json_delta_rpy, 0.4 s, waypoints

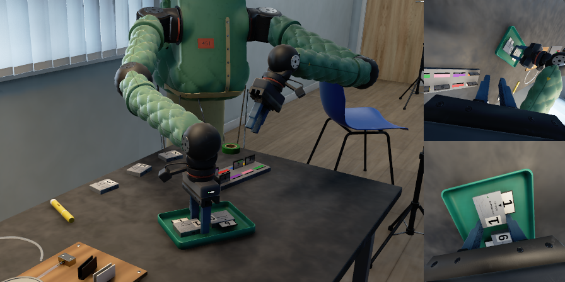R 1085 -325 19, 0 0 -100, -99 -16 0, 49. L 903 -127 191, 30 -51 -81, 41 -69 59, 20. Camera 2129 -633 615, -90 29 -33, 29 96 3

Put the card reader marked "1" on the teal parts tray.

{"right": {"position": {"x": 0.3, "y": 0.3, "z": 1.7}, "rotation": {"roll": 0.0, "pitch": 0.1, "yaw": 0.0}, "grip": 0.55}, "left": {"position": {"x": 0.0, "y": -0.1, "z": -0.1}}}
